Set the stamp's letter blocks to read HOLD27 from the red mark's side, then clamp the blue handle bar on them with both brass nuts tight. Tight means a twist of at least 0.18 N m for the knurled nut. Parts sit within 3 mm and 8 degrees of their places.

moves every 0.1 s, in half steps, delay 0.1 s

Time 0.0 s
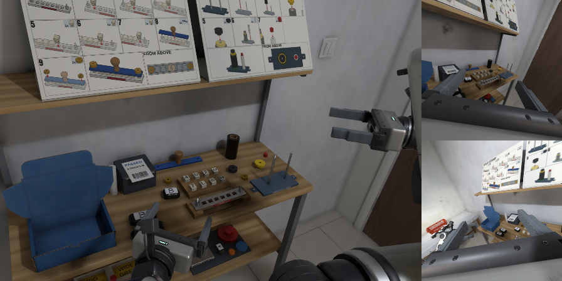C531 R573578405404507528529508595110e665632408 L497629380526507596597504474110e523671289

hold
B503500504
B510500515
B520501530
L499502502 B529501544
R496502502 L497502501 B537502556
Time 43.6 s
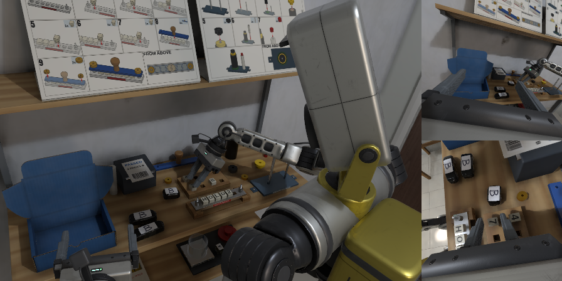C531 R501681471452584473451500587037e596646467 L457629364474507596597504526110e525671298

R500506500
R500514500
R502522501
R502526501
R502520501
R500512500
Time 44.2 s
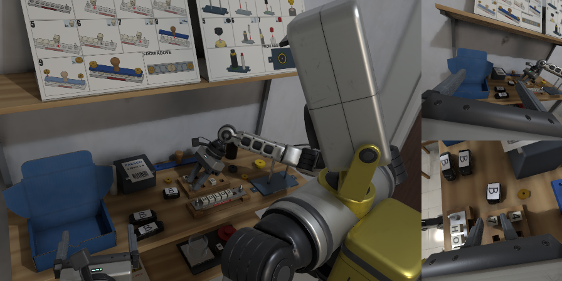C531 R501685471452584473451500587037e596647466 L457629364474507596597504526110e525671298

hold
hold
R500498500501500498463
hold
hold
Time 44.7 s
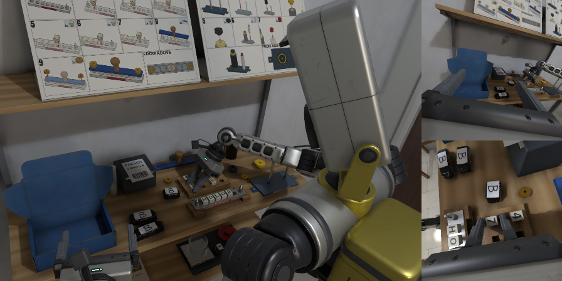C531 R501687471453584473451500587023e596647466 L457629364474507596597504526110e525671298

hold
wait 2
R500484500
R503464499
R512442501e509488508
R527432499
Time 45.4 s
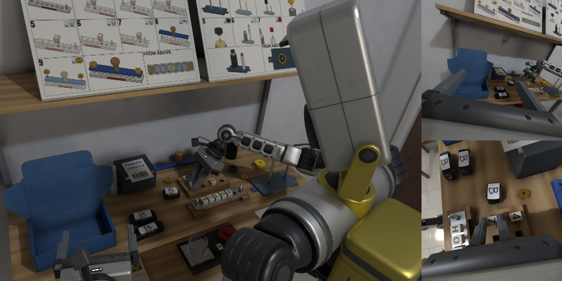C531 R501683471453584473451500587023e596646467 L457629364474507596597504526110e525671298

R561446503
R593470505
R610494502
R611510493
R603520483
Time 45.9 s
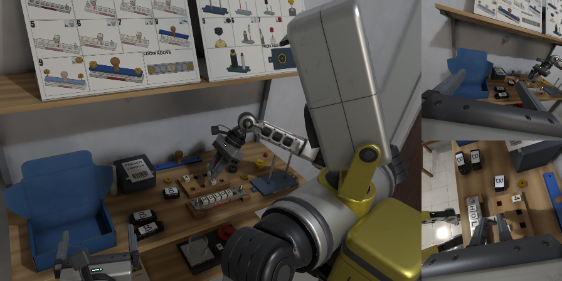C531 R519672472453584474451499587023e613644470 L457629364474507596597504526110e525671298

R592524475
R557528480
R520530492
R501522498
R500512500
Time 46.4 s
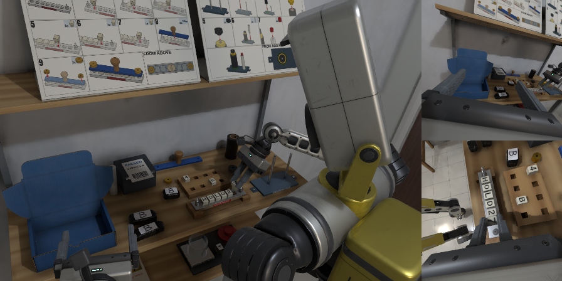C531 R537679468453584473451500587023e633644467 L457629364474507596597504526110e525671298

hold
hold
hold
R502504501499500502500
R502508501
R502514501
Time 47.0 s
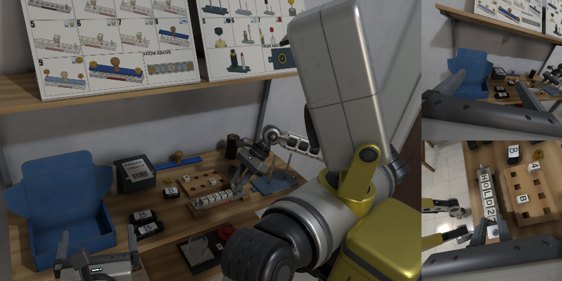C531 R538680468453584473451500587023e633644466 L457629364474507596597504526110e525671298

R500518500
R500520500
R500518500
R500512500
R500508500
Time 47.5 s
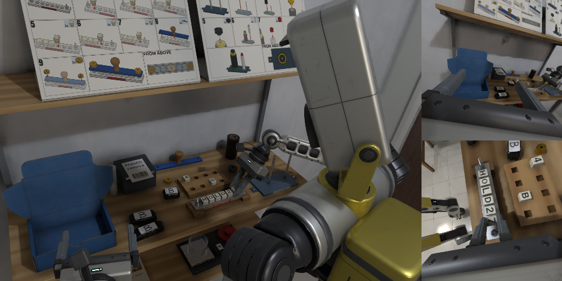C531 R538685468453584473451500587023e633646465 L457629364474507596597504526110e525671298

hold
hold
hold
R500500500500500500511
hold
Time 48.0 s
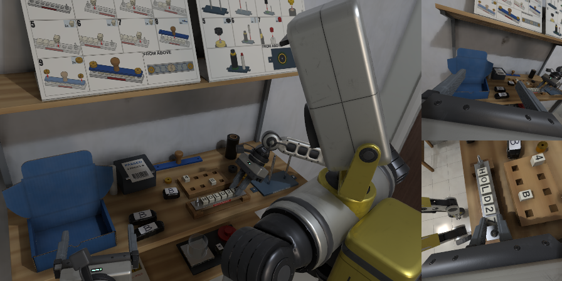C531 R538685468452584473451500587034e633646465 L457629364474507596597504526110e525671298

hold
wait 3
R500478500
R496458502500502500526
R479456517502512501500
R460472534501524503500
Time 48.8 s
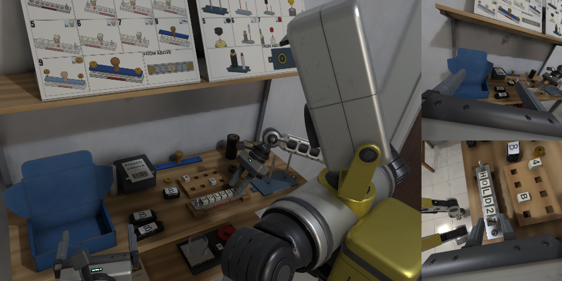C531 R537680468452584474452500588052e632644467 L457629364474507596597504526110e525671298

R447484546499532504500
R442490550499536504500
R440492549501538503500
R442494550502538504500
R441492552502536504500
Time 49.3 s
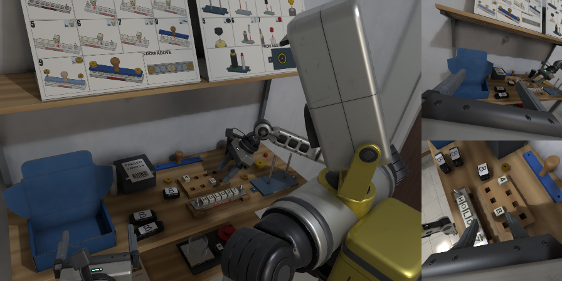C531 R524676479445582488478499597060e623646468 L457629364474507596596504526110e525671298

R441492552502536504500e445510499
R442492550501538506500e443510495
R444494551501538506500
R444492554502538504500
R444494551502538504500
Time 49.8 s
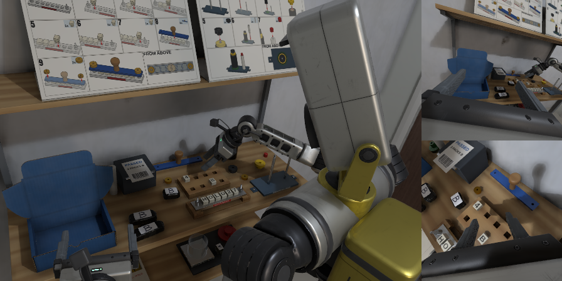C531 R509674493441580508512498599060e608648468 L457629364474507596596504526110e525671298

R444492551502538504500
R445494550502536504500
R446494551499536504500
R446492551499538504500
R445492552502538504500
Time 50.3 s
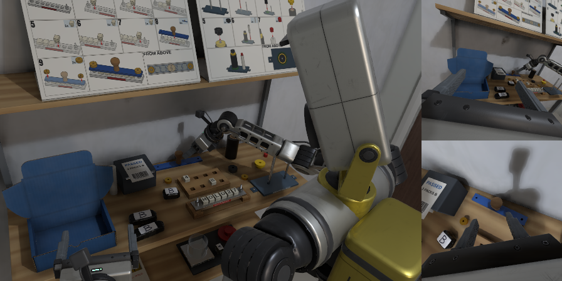C531 R493672508445578530547500588060e586643465 L457629364474507596596504526110e525671298

R449496547502534504500
R467506531502524501500e451470491
R485514514502512501500e479484498
R497514508
R499508502
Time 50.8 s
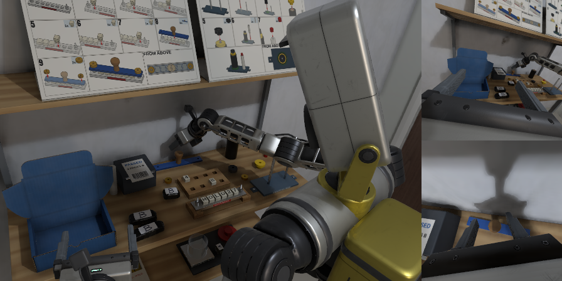C531 R484673516451577542565500576060e576637463 L457629364474507596596504526110e525672298

R500504500
hold
hold
hold
R501512498
R502524497e504504501
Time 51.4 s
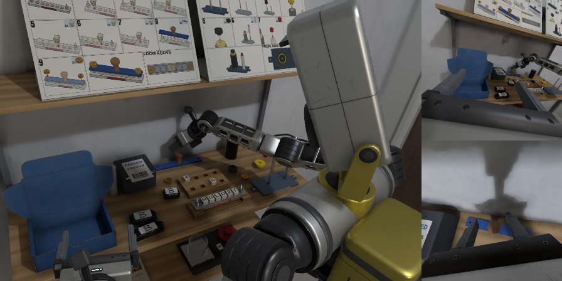C531 R483674517451576542565500576060e575637463 L457629364474507596597504526110e525671298

R501534498e503502502
R502536501e501504498
R502536501e499508494
R501532498
R500524500
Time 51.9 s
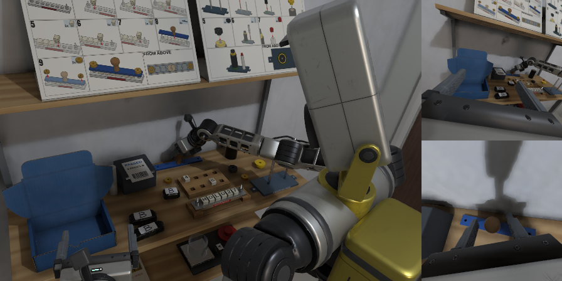C531 R484683517451577542565500576060e576638463 L457629364474507596597504526110e525671298

R498512499
hold
R500500500
hold
R500500500500500500460
R500498500500500500460
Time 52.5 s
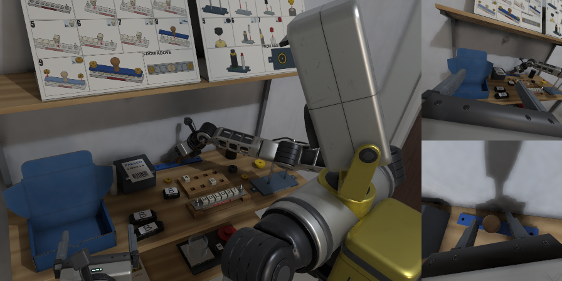C531 R484686517451577542565500576059e575639462 L457629364474507596597504526110e525671298

R500500500500500500460
R500500500500500500490
R500500500500500500490
R500500500500500500490
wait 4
R501478498
R506458492
